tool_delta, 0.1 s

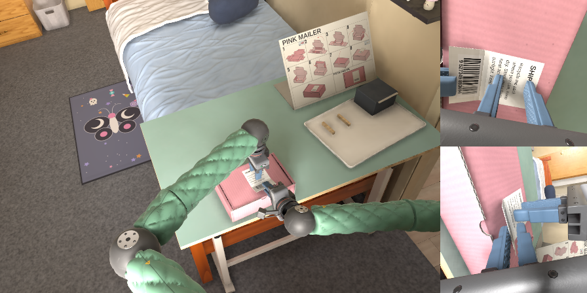R 52 1034 706, -38 38 85, -16 -93 34, 11. L 18 1043 778, -1 100 3, -41 -3 91, 31. Base. Camera 1129, -8 75 65, 99 10 0

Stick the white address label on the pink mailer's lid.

R499498483500500500500 L500499505500500500501 B500500500
